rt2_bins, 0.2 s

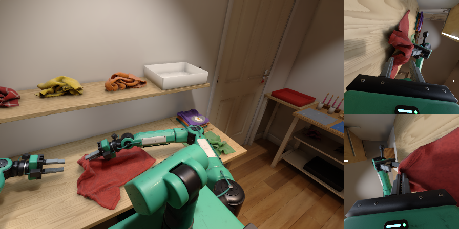R 625 131 100, 22 92 -32, 6 -34 -94, 3. L 643 249 93, -11 -95 -30, -9 -29 95, 42. Base. Camera -118 170 757, 70 -51 -51, -56 -83 7

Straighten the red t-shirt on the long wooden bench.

0 128 128 128 128 128 128 243 124 114 126 115 135 134 157 128 128 128
